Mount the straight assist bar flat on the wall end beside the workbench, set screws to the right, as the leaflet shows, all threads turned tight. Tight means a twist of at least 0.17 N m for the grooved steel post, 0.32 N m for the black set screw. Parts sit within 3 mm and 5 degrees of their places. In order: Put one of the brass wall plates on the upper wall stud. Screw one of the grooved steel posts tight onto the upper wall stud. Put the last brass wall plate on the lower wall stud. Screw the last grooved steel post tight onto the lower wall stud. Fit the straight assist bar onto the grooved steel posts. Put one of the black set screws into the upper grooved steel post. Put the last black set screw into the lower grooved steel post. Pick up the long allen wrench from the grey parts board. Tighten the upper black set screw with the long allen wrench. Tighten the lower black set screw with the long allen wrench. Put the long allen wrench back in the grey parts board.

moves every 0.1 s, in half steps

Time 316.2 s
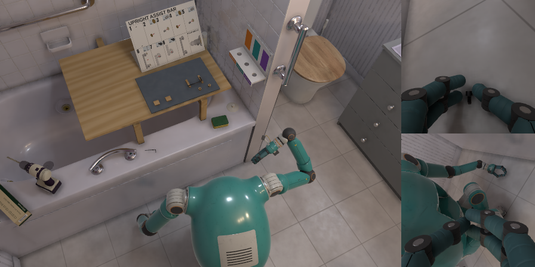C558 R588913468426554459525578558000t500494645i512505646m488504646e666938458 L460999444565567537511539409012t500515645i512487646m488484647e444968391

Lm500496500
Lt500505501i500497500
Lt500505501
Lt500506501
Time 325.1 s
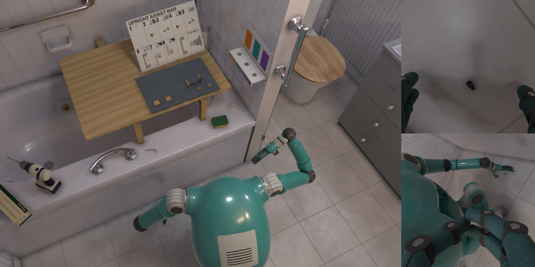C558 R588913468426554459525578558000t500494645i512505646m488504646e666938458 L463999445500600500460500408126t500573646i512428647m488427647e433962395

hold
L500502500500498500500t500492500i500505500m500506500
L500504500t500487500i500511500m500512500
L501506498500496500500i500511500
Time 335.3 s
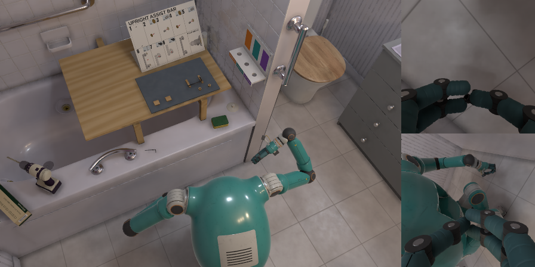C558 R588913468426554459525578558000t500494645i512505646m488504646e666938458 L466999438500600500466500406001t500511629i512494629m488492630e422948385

R500484500e495490502 L500484500e501486498
R501476498e495480502 L500476500e502480494
R501468498e496472500 L500468500e503474493
R501460498e496462498 L500460500e503466493
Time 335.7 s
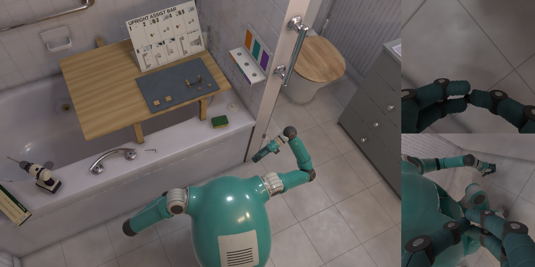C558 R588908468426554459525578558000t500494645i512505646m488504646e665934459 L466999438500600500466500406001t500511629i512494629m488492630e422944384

R500452500e497456501 L499452502e504460491
R498446499502500501500e497450503 L499446502502500501500e503458493
R500448500e497450501 L500448500i500501500m500504498e503456493
R501456498e498454495 L500456500e505460493
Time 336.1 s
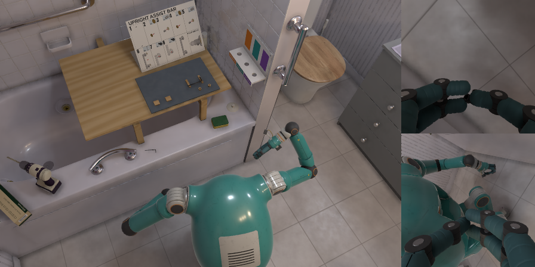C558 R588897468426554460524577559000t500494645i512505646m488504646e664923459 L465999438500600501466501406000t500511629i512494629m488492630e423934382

R500460500e496458494 L499460502e506462496
R500458500e496458494 L499460502e506460496
R500456500e496456494 L499458502e506460496
R500460500e497458492 L500460500e506460496
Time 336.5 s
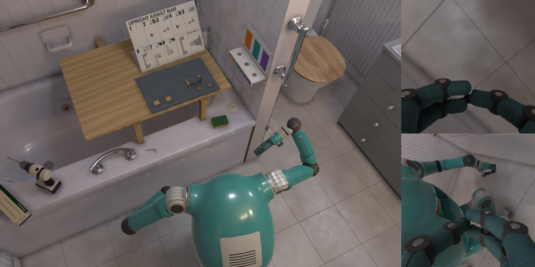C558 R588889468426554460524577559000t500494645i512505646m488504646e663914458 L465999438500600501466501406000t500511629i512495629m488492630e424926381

R500460500e497456492 L500460500e506460496
R500458500e496454494 L500456500e506458496
R500458500e496456494 L500458500e506458496
R500458500e496456494 L500458500e506460496
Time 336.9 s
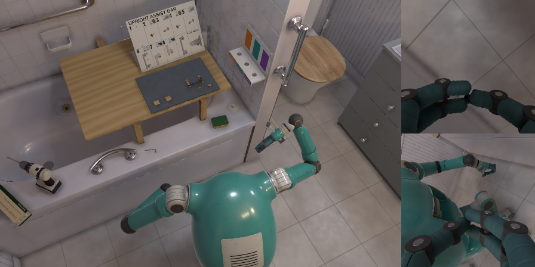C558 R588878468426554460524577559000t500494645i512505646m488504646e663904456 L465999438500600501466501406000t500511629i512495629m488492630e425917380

R500460500e498456495 L500460500e506460496
R499462502e498458495 L500462500e506462496
R499462502e498460495 L500464500e506462496
R500460500e497458497 L500460500e504460495
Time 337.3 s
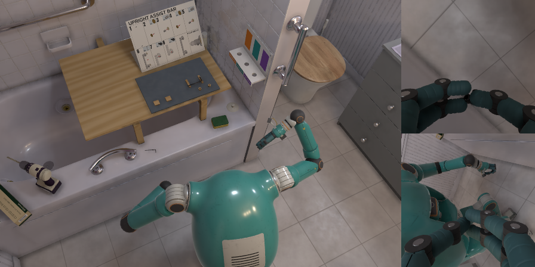C558 R588870468426554460524577558000t500494645i512505646m488504646e662895455 L465993439500600501466501406000t500511629i512495629m488492630e426909380

R500460500e498458495 L500460500e503460497
R500460500e497458497 L501460498e503460497
R500458500e499458497 L500458500e503462497
R500458500e498458499 L500458500e502462496
